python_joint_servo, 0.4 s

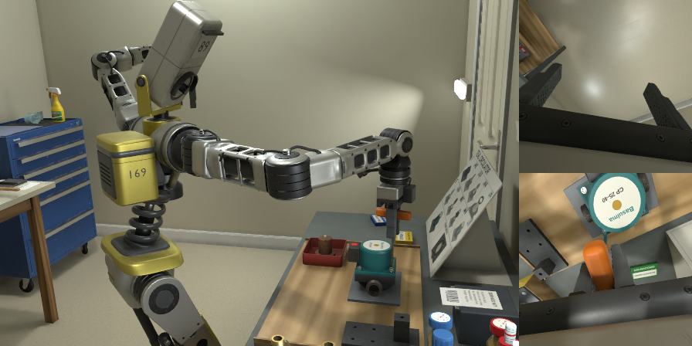R joints 86 86 -81 90 -90 95 -114, 380 -519 178, 0 0 -100, 89 46 0, 17. L joints 12 131 -1 95 131 -99 3, 311 448 404, 0 0 -100, 0 100 0, 110. Torso joints 408. Base. Camera -445 -1285 615, 51 82 -25, 85 -53 -4
right.servo_j([1.500, 1.496, -1.415, 1.562, -1.577, 1.655, -1.987])
right.gripper.move(0.017)
left.servo_j([0.217, 2.279, -0.012, 1.653, 2.288, -1.725, 0.058])
left.gripper.move(0.110)
torso.move(0.408)
base.move(0.000, 0.000, 0.000)

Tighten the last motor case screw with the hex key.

right.servo_j([1.467, 1.496, -1.408, 1.563, -1.578, 1.631, -2.319])
right.gripper.move(0.000)
left.servo_j([0.216, 2.279, -0.011, 1.653, 2.288, -1.725, 0.059])
base.move(0.000, 0.000, 0.001)
